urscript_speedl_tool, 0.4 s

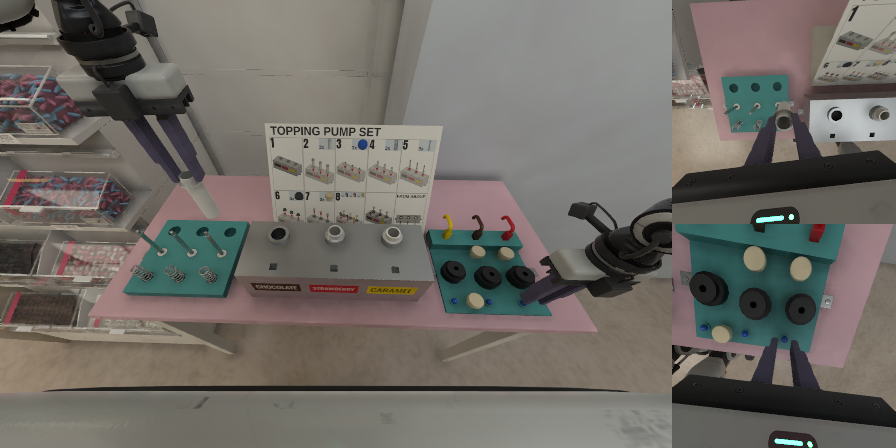R 436 485 174, 0 100 0, 100 0 -2, 23. L -276 269 328, -1 100 0, 100 1 8, 29. Base. Head 0 52. Camera 515, 0 79 61, 100 0 0

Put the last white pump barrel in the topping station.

speedl(in_tool([0.000, 0.000, 0.000, 0.00, 0.00, 0.00]), a=5) # right
rq_move(209) # right
speedl(in_tool([-0.080, 0.225, -0.027, -0.01, 0.01, 0.15]), a=5) # left
rq_move(213) # left
set_base([0.000, 0.000, 0.000])
set_head([0.00, 0.00])
